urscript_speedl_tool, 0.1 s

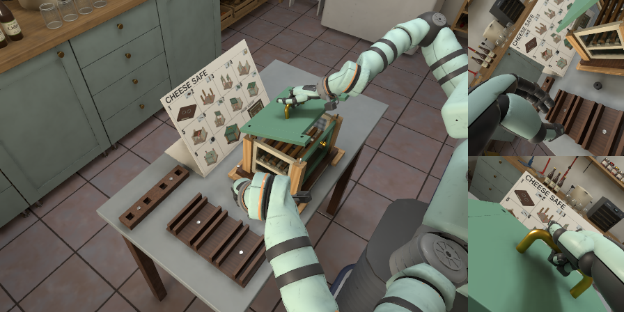R 170 679 753, -25 97 -4, -78 -17 61, 0, tips 46 84 65, 19 40 58, 4 42 53. L 24 640 402, 0 100 0, 46 0 -89, 26, tips 13 -20 105, 20 -59 106, 5 -58 106. Base. Camera 917, 0 76 65, 100 0 0

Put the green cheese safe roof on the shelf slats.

speedl(in_tool([-0.007, 0.000, -0.001, 0.00, 0.00, 0.00]), a=5) # right
rq_move(255) # right
set_thumb([0.000, 0.000, 0.000]) # right
set_index([0.000, 0.000, 0.000]) # right
set_middle([0.000, 0.000, 0.000]) # right
speedl(in_tool([0.006, -0.002, -0.002, 0.00, 0.00, 0.00]), a=5) # left
rq_move(174) # left
set_thumb([0.000, 0.000, 0.000]) # left
set_index([0.000, 0.000, 0.000]) # left
set_middle([0.000, 0.000, 0.000]) # left
set_base([0.000, 0.000, 0.00])
